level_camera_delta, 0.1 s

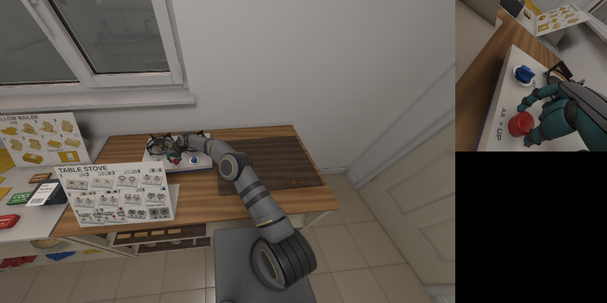R -291 669 521, 0 100 0, -94 0 34, 7, tips -4 25 105, 28 52 105, 6 37 59. Base. Head -6 49. Camera 754, 0 75 66, 100 0 0

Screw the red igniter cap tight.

R500500500500500500493t510510500i493489497m500500500
